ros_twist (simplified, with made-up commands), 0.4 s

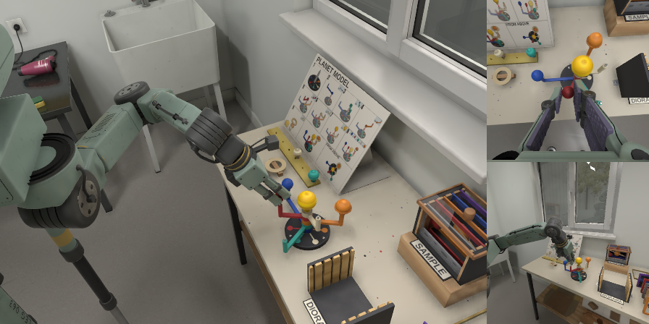R 644 39 142, 50 5 -87, 10 -100 0, 20. Base. Camera 523 -578 801, 7 75 -66, 98 -19 -11

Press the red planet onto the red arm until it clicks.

twist: {linear: {x: -0.005, y: -0.002, z: -0.025}, angular: {x: 0.00, y: 0.00, z: 0.00}}
gripper: {position: 0.011}
cmd_vel: {linear: {x: 0.000, y: 0.000}, angular: {z: 0.000}}
